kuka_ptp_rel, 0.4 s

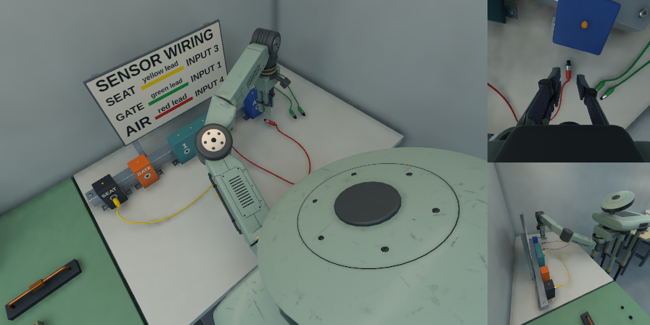R joints 0 113 85 66 70 103 96, 707 -352 87, 0 0 -100, 26 -97 0, 28. Torso joints 556. Base. Camera 113 155 771, 52 -32 -79, -62 -78 -9

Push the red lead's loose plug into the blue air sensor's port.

PTP_REL {A1 -2.02, A2 -2.67, A3 0.82, A4 7.54, A5 1.00, A6 -4.03, A7 -4.47}
